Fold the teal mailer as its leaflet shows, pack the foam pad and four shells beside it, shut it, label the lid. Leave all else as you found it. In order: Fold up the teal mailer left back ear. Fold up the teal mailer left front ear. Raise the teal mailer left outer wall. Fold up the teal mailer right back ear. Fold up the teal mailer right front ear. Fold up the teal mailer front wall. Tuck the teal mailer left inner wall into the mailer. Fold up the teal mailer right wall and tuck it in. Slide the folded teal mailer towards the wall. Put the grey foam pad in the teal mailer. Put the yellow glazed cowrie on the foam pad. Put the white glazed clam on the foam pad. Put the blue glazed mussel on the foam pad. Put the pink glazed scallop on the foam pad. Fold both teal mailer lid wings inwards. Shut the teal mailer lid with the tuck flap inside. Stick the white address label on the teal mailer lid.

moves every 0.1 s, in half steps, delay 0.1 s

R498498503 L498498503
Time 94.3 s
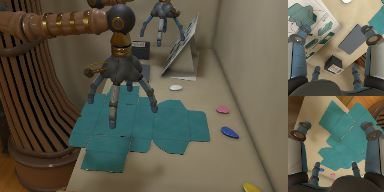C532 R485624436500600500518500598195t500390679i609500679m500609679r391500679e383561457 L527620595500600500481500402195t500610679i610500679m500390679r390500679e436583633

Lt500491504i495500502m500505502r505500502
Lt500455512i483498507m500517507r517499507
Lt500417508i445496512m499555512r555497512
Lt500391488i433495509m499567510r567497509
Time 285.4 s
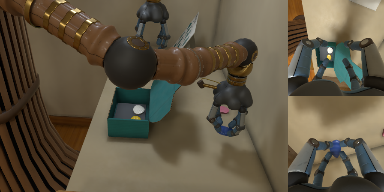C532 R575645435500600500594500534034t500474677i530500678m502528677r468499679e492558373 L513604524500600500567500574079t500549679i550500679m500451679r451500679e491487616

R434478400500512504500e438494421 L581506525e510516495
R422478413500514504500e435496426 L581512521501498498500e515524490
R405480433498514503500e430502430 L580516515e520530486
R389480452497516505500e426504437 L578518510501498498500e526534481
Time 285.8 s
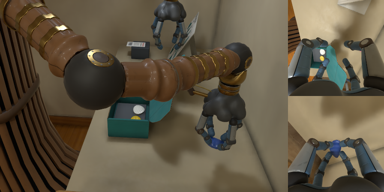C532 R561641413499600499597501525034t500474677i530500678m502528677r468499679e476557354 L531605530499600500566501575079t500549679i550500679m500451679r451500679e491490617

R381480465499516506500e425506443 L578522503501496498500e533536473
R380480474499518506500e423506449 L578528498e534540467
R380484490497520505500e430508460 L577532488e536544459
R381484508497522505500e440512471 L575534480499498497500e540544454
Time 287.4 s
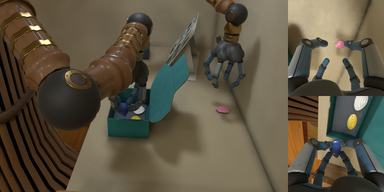C532 R486632450482598498578513438034t500474677i530500678m502528677r468499679e470565352 L589637503498600500561501579079t500549679i550500679m500451679r451500679e517528569

R501544580499520518500 L507518488
R501562545500512523500 L499504495499500497500
R499570521503506523500
R499570506503502518500
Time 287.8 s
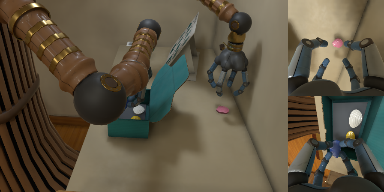C532 R486641467469595500565521427034t500474677i530500678m503528677r468499679e478576368 L592642500499600500561500580079t500549679i550500679m500451679r451500679e517532563

R499564502e492524514
R500558500e493516508
R500546500
R497532501
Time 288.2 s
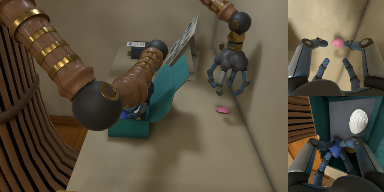C532 R486656468461592501562527427034t500474677i530500678m503528677r468499679e476582371 L592642500500600500561500580079t500549679i550500679m500451679r451500679e517532563

R497516501
R497504501
hold
hold
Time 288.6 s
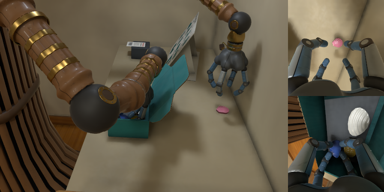C532 R486660468462592501562527427034t500474677i530500678m503528677r468499679e474584371 L592642500500600500561500580079t500549679i550500679m500451679r451500679e517532563

hold
hold
R499498502 L498498503
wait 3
R499500502t500505498i489500495m497491496r513501494 L501532498500498500500
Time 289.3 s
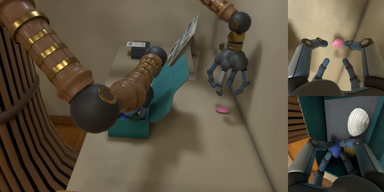C532 R486660468462592501562527427034t500474677i530500678m503528677r468499679e474584371 L592642500500600500561500580079t500549679i550500679m500451679r451500679e517532563

Rt500498500i497500498m497499499r505501497 L503568495
Rt500490501i506500500m498509501r496501499 L503582495500498500500
R498496499t500486502i510500501m498513502r492501500 L505572496e491554453
R497480501i511500502m498514502r491501501 L501560498
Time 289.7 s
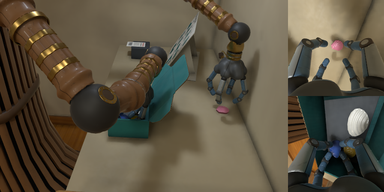C532 R486660468462592501562527427038t500471677i530500677m502529677r468499678e474584372 L593654499499600500560501580079t500549679i550500679m500451679r451500679e517542558

R497462501m499507501r494500501 L497546501
R497440501i503500500 L496534502
R499428502i501500500e519472495 L497524501
R499452502 L497512501
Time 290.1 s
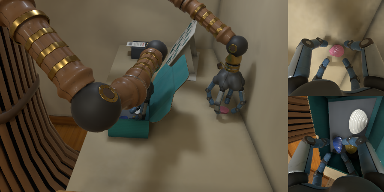C532 R486653468462592501562527427061t500460679i540500679m500541679r460500679e475581370 L593665499499600500559501580079t500549679i550500679m500451679r451500679e515549552

hold
hold
hold
R497448501498500480500 Lt500497500i497500500m500503500r503500500
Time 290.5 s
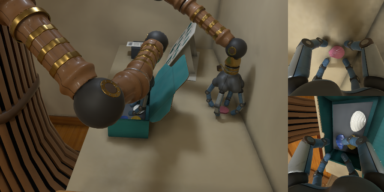C532 R486647468462592501562527427061t500460679i540500679m500541679r460500679e477579370 L593667499500600500559500580079t500549679i550500679m500451679r451500679e515551551

R497404498499494462500 Lt500491500i491500500m500509500r508500500
R493408484506472466500e513438466 Lt500487500i487500500m500512500r512500500
R491436469510450480500 Lt500487500i487500500m500512500r512500500
R491462453510438487500 Lt500487500i487500500m500513500r512500500
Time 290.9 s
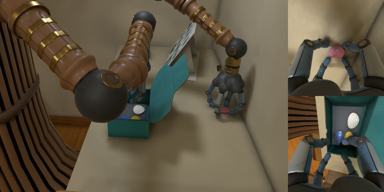C532 R486632467481598500573515433061t500460679i540500679m500541679r460500679e479570365 L593667499499600500559500580064t500541679i543500679m500458679r457500679e515550551

R490482447511436490500 L497498501t500487500i487500500m500513500r512500500
R490492443511438490500e461456437 Lt500501500i487500500m500502500r502500500
R488496442510438487500e453454432 Lt500496498i497500499m500505498r504501498
R488498439510436487500e443456433 Lt500492495i493500495m500511494r509501495
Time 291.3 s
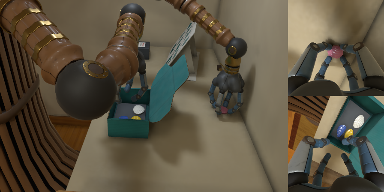C532 R485627456490599502596510476061t500460679i540500679m500541679r460500679e473560352 L593667499500600500559500580048t500533681i531500681m500465681r465499681e515550551

R488500439509436489500e435456430 Lt500490496i493499495r512500495
R490502440509438489500e430452434 Lr511500496
R490504440511438490500e421448434 L496498502t500492497m500509497r509500497
R488504439512436488500 L496500502i493500497
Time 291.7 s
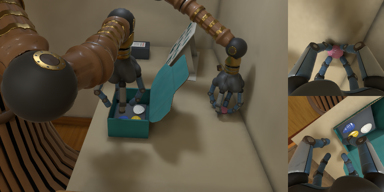C532 R483627442498600507597501524061t500460679i540500679m500541679r460500679e459550337 L593667499500600500559500580044t500531679i530500679m500468679r468500679e515550551

R488506439510436487500 Lt500497499m500508498r506500498
R491508441510438487500 L496502502t500497499i493500497m500509497r507500497
R492510444512438488500 L496500502t500496499i492500497m500510496r508500497
R490512447511436490500 L495496504t500495498i491499496m500510495r509500496
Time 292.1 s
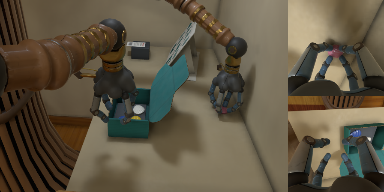C532 R481629428502599515574489566061t500460679i540500679m500541679r460500679e439538325 L593666498500600500559500580037t500526677i528501678m500470678r471500678e515550551

R491514450509440489500 L495488504t500494497i489499495m500512494r510500495
R494518464508452491500e462464486 L492478505t500493496i488499494m501512494r511500494
R495518478507464492500e481476493 L489466503t500492496m501513494r512500494
R495510492503480495500e497492501 L485452502i487499494
